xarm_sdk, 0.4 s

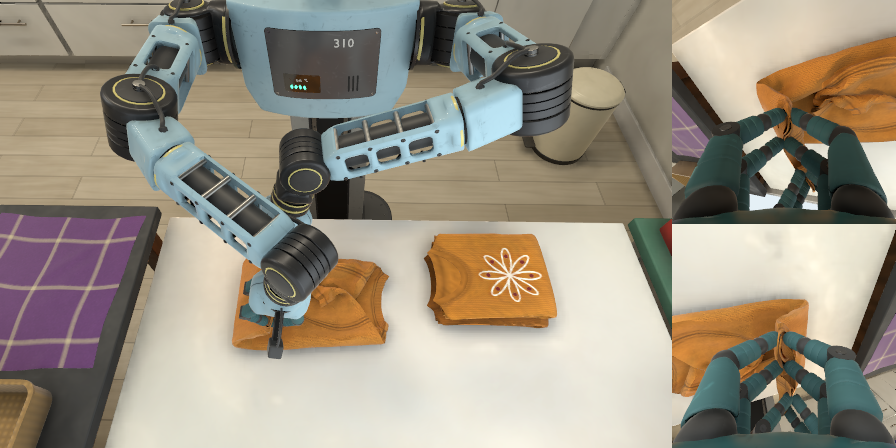R 524 -77 115, -11 -30 -95, 0 -95 31, 1, tips 19 -10 129, 19 7 128, -19 8 129, -19 -8 129. L 420 -82 116, 10 -31 -95, 31 91 -26, 0, tips 19 10 129, 19 -6 127, -19 -7 128, -19 7 128. Base. Camera 768 40 749, -54 -2 -84, -2 100 -1
right.set_servo_cartesian([523.9, -76.8, 115.4, 162.1, 5.8, -1.8])
right.set_gripper_position(8)
right.move_thumb(18.7, -10.3, 129.1)
right.move_index(18.6, 6.9, 128.3)
right.move_middle(-18.6, 7.8, 129.5)
right.move_ring(-18.6, -8.3, 129.4)
left.set_servo_cartesian([420.2, -82.1, 115.9, -164.5, 10.9, 164.5])
left.set_gripper_position(0)
left.move_thumb(18.6, 9.6, 128.5)
left.move_index(18.6, -6.3, 127.1)
left.move_middle(-18.6, -6.9, 128.0)
left.move_ring(-18.6, 7.0, 128.3)
base.move(0.0, 0.0, 0.0)

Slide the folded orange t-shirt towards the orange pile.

right.set_servo_cartesian([523.6, -75.2, 115.9, 162.1, 5.7, -1.8])
right.set_gripper_position(0)
right.move_thumb(18.7, -4.1, 126.6)
right.move_index(18.6, -1.9, 124.5)
right.move_middle(-18.6, -4.1, 123.6)
right.move_ring(-18.6, 3.4, 123.8)
left.set_servo_cartesian([419.8, -80.4, 116.3, -164.4, 10.9, 164.5])
left.move_thumb(18.6, -7.1, 120.1)
left.move_index(18.6, 16.9, 112.9)
left.move_middle(-18.6, 17.8, 112.8)
left.move_ring(-18.6, -18.9, 111.3)
base.move(-2.1, 97.2, 0.1)
